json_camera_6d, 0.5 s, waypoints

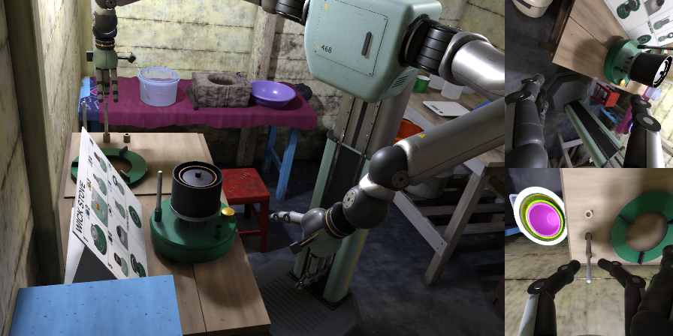R -494 -263 1527, -15 85 51, 33 53 -78, 26, tips 0 -22 145, 23 103 129, 0 21 147, -23 101 130. L 83 169 949, -47 44 76, -45 -86 22, 126, tips 0 76 145, 23 -74 146, 0 -74 147, -23 -74 146. Base. Camera 846, 14 -84 -52
{"right": {"position": [-0.494, -0.263, 1.527], "rotation": [0.934, -0.050, 0.354, 0.325, 0.531, -0.782], "gripper": 0.026, "thumb": [0.000, -0.022, 0.145], "index": [0.023, 0.103, 0.129], "middle": [0.000, 0.021, 0.147], "ring": [-0.023, 0.101, 0.130]}, "left": {"position": [0.083, 0.169, 0.949], "rotation": [-0.757, 0.238, -0.608, -0.452, -0.863, 0.225], "gripper": 0.126, "thumb": [0.000, 0.076, 0.145], "index": [0.023, -0.074, 0.146], "middle": [0.000, -0.074, 0.147], "ring": [-0.023, -0.074, 0.146]}, "base": [0.000, 0.000, 0.000]}

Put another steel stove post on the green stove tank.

{"right": {"position": [-0.502, -0.219, 1.553], "rotation": [0.934, -0.051, 0.354, 0.325, 0.531, -0.783], "gripper": 0.026, "thumb": [0.000, -0.023, 0.145], "index": [0.023, 0.103, 0.129], "middle": [0.000, 0.022, 0.146], "ring": [-0.023, 0.103, 0.129]}, "left": {"position": [0.083, 0.169, 0.949], "rotation": [-0.757, 0.238, -0.608, -0.452, -0.863, 0.224], "gripper": 0.126, "thumb": [0.000, 0.076, 0.145], "index": [0.023, -0.074, 0.147], "middle": [0.000, -0.073, 0.147], "ring": [-0.023, -0.075, 0.147]}, "base": [0.000, 0.000, 0.000]}
